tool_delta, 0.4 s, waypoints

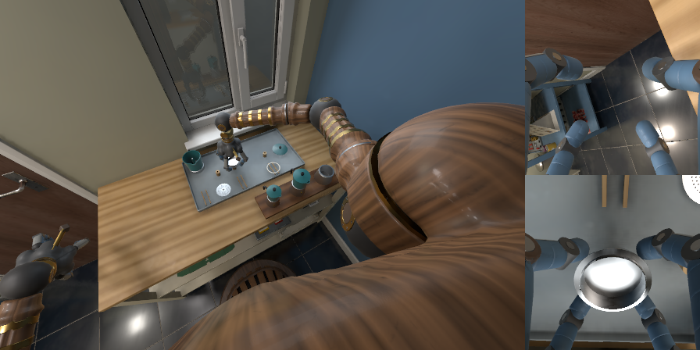R -165 792 611, 0 100 0, -96 0 27, 73, tips 0 -46 179, 47 0 179, 0 47 179, -47 0 179. L -758 705 113, -63 71 32, 67 29 68, 90, tips 0 55 179, 54 0 179, 0 -55 179, -54 0 179. Base. Head -29 57. Camera 859, 0 84 55, 100 0 0

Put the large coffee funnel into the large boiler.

R500500494500500500495t500502500i498500500m500498500r502500500 L500500500500500500501i500500500m500500500r500500500 B500500500
